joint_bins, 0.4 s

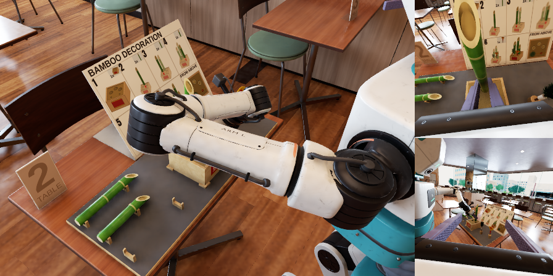R joints -22 54 63 104 -36 90 -50, 326 -385 1084, 45 89 -7, 89 -45 -2, 128. L joints 98 34 -114 120 -139 86 114, 535 185 822, 68 24 -70, 33 -94 0, 23. Torso joints 255. Base. Camera -74 598 1464, 58 -46 -67, -61 -79 0

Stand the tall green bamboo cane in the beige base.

128 128 128 128 128 128 128 255 122 126 126 125 122 127 131 69 129 128 128 128
